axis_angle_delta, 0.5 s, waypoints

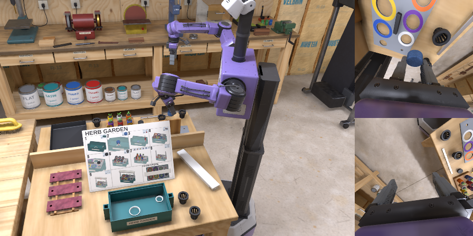R 430 -385 312, 0 0 -100, 0 100 0, 94. L 383 -66 126, -31 -20 -93, 53 -85 0, 38. Base. Camera 187 1414 1152, 9 -81 -59, -99 -14 4

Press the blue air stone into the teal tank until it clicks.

right position: 0.0 0.0 0.0; rotation: -0.95 -0.32 0.04 0.1
left position: 1.6 15.7 13.4; rotation: 0.00 0.02 1.00 20.5; gripper: 2.8
base: 0.0 0.0 0.0
